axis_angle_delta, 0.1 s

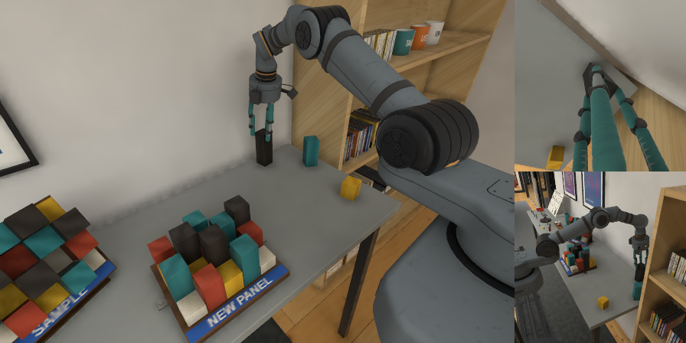R 749 -137 130, 17 -3 -98, 97 -14 17, 52. Base. Camera 89 398 557, 65 -49 -57, -63 -77 -5

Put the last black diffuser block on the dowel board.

position: 0.0 0.0 0.2; rotation: 0.91 -0.41 -0.05 0.1; gripper: 3.2
base: 0.0 0.0 0.0
